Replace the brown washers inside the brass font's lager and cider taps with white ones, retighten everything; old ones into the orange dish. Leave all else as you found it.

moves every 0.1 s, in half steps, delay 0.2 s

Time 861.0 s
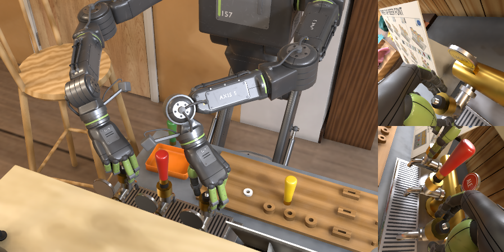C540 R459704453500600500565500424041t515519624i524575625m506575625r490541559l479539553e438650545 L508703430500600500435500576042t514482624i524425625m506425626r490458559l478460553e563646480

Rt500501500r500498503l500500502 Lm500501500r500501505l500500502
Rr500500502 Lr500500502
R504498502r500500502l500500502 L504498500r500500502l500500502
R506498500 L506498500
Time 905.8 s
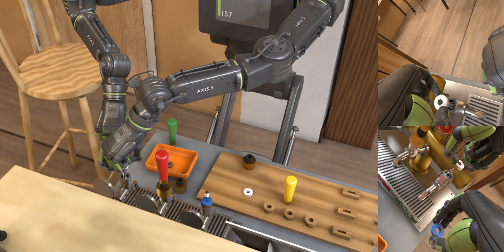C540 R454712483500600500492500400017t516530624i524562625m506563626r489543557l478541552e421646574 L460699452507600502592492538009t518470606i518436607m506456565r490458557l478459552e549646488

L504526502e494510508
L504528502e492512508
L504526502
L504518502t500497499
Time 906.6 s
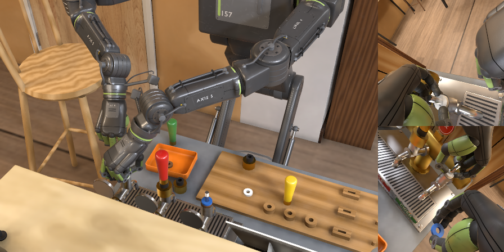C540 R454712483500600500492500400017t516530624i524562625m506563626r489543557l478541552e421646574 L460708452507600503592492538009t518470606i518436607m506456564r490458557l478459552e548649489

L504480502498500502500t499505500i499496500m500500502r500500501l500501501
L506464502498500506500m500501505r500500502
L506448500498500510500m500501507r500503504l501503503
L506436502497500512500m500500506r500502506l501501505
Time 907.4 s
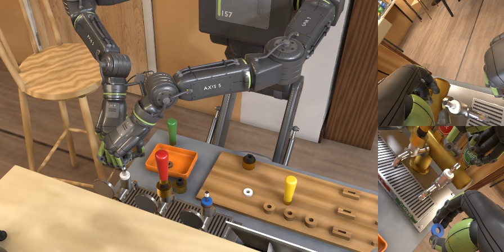C540 R454712483500600500492500400017t516530624i524562625m506563626r489543557l478541552e421646574 L460693452500600500592500538018t517476606i517430607m506456573r490460564l479461557e555643483

R512448457e512478461 L578448512e580468466
R515430441 L601478515l500500501
R516418429 L613494518
R516420429 L611498518
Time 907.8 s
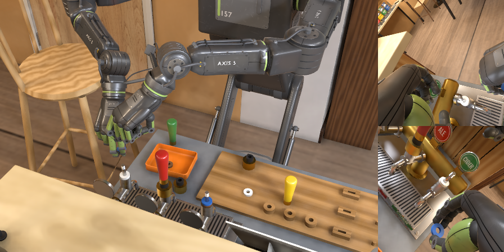C540 R455706478500600500492500400017t516530624i524562625m506563626r489543557l478541552e422644570 L470677454500600499592500538018t517476606i517430607m506456574r490460565l479461559e567634477

R514434429 L605510519
R513454433 L595522519e594514495
R511474446 L569548513r500500501e570520500
R508490464 L540568508
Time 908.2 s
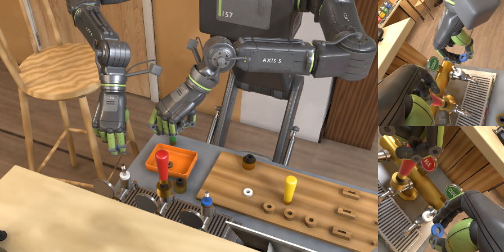C540 R458691464500600501492501400017t516530624i524562625m506563626r489543557l478541552e428637556 L491676457500600499592500538018t517476606i517430607m506456574r490460565l479461560e592635473

R503500484 L518562505
L506536502
L504518502
R500498504498500500500
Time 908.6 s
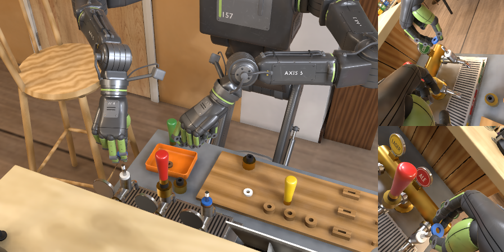C540 R460687453500600501492501400017t516530624i524562625m506563626r489543557l478541552e433636549 L504689460500600500592500538018t517476606i517430607m506456574r490460566l479461560e602640473

hold
hold
hold
hold
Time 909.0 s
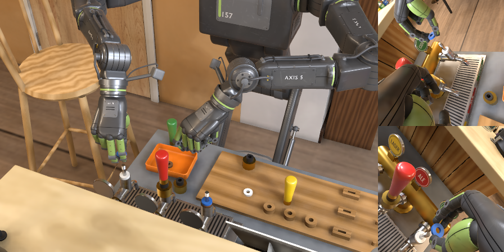C540 R460687453500600500492500400017t516530624i524562625m506563626r489543557l478541552e433636549 L504691460500600500592500538018t517476606i517430607m506456574r490460566l479461560e603642473

R502498504 L498498502
R500498504
L498498502
hold
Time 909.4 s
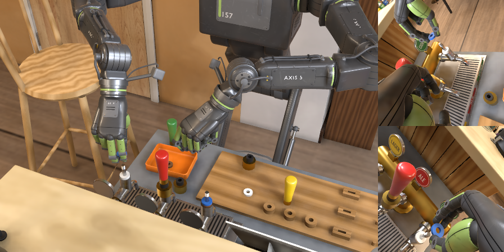C540 R460687453500600500492500400017t516530624i524562625m506563626r489543557l478541552e433636549 L504691460500600500592500538018t517476606i517430607m506456574r490460566l479461560e603642473

hold
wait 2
R502510502e502498496
R504522502t499508498
R504528502
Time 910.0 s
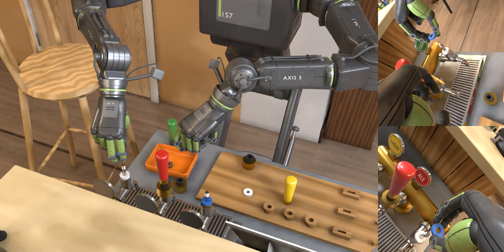C540 R460687453500600500492500400017t516530624i524562625m506563626r489543557l478541552e433636550 L503691460500600500592500538018t517476606i517430607m506456574r490460566l479461560e602642473

R502530502
R502520502
R502514502
R502510502
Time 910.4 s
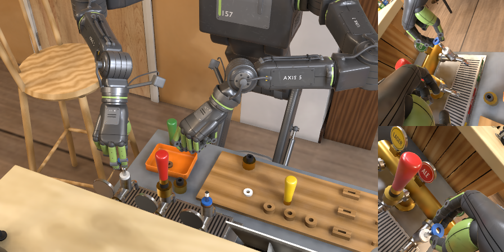C540 R460693453500600500492500400017t515530624i524562625m506563626r489543557l478541552e433638549 L504691460501600500592500538018t517476606i517430607m506456574r490460566l479461560e602641473

R500508502
hold
hold
hold
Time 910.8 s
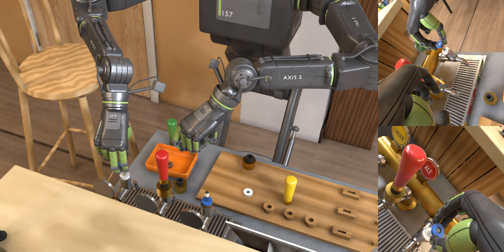C540 R460696453500600500492500400017t515530624i524562625m506563626r489543557l478541552e433640549 L504691460500600500592500538018t517476606i517430607m506456574r490460566l479461560e602641473

R502512502 L514502497
R502526502 L531508488
R502532502 L553518477
R502526502t501506499i500498500m500497499 L574528468
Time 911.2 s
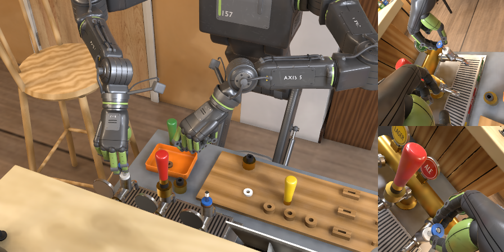C540 R460697453500600500492500400017t515530624i524562625m506563626r489543557l478541552e433641549 L505692459501600500592500538018t517476606i517430607m506456574r490460566l479461560e603641473

R502514502t500502500i500499500m500499500 L586532464
Rt500499500i500501500m500501500 L586530464
Rt500497500i500503500m500503500 L580528464500500502500
R500496502t500495500i500505500m500505500 L568526469
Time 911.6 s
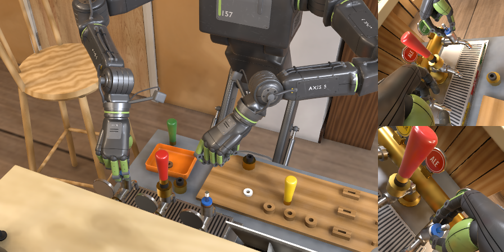C540 R460703453500600500492500400018t515530624i524563626m506563626r489543557l478541552e434644549 L519697453500600500592500538018t517476606i517430607m506456574r490460566l479461560e616644476

R500482502t500494500i500507500m500506500r500500502l501498502 L549518478
R500466502t500497500i500505500r501497504l501498503 L529510487
R500450504i500502500r501497504l501498503 L512502497
R502438502m500500499r500498504l500500505e500466496
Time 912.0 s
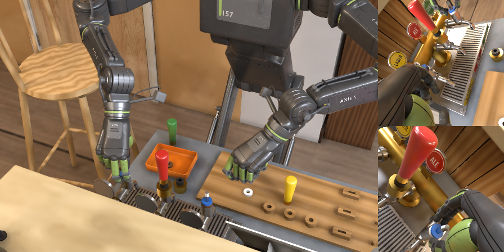C540 R460702453500600500492500400028t515525625i524568626m506569626r490542558l478540553e434643549 L534703446499600500592500538018t517476606i517430607m506456574r490460566l479461560e628647480

R510420499500496500500l500501503 Le494490496
R520408495500492500500r500500502l500501503
R529400489500490500500r500500502
R535400486500488500500
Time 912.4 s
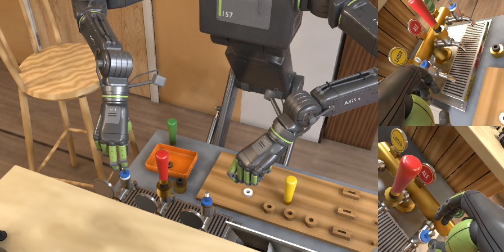C540 R460691453500600500492500400031t515524625i524570626m506570625r490539563l478539557e433636549 L536704445500600500592500538018t517476606i517430607m506456574r490460566l479461560e629646481

R545406480500486500500r500500502
R559418475500486500500r500501501
R576442468500486500500e557466449
R588466460500486500500
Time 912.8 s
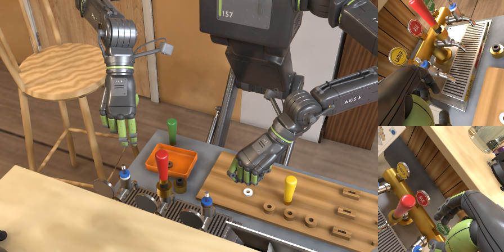C540 R469668449500600500502500400031t515524625i524570626m506570625r490539565l478540559e438627544 L536704445500600500592500538018t517476606i517430607m506456574r490460566l479461560e629646480

R594490459500486500500
R594510459500486500500
R584536464498486500500 L500498502
R572560470498486500500
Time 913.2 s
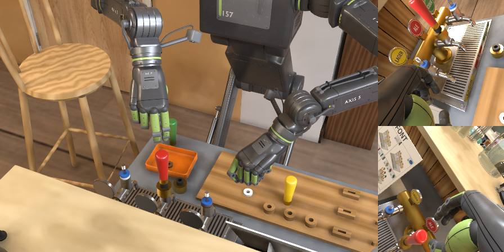C540 R487660441500600501513501401031t515524625i524570626m506570625r490540566l478540559e452623533 L536704445500600500592500538018t517476606i517430607m506456574r490460566l479461560e629645480

R553580477498488500500e543542474
R537590484498488500500e531548484
R527590489500488500500e529554485
R524582493500490500500e529548489
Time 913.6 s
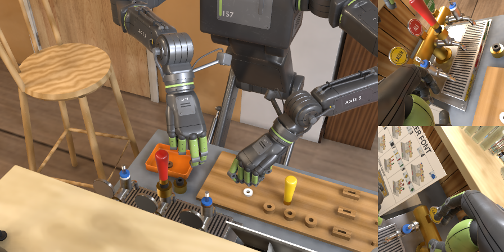C540 R504672433500600500523500403031t515524625i524570626m506570625r490540566l478540559e464630526 L536704445500600500592500538018t517476606i517430607m506456574r490460566l479461560e629645480

R518558495498492500500
R510532499
R504512502
hold
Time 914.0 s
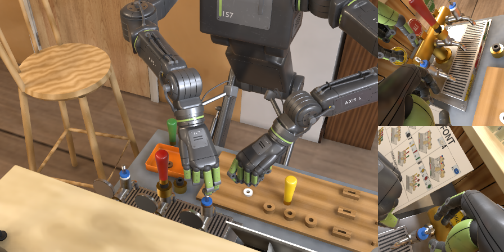C540 R509690431500600500531500405031t515524625i524570626m506570625r490540566l478540559e469639523 L536704445500600500592500538018t517476606i517430607m506456574r490460566l479461560e629646480

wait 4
R498496504
hold
hold
hold
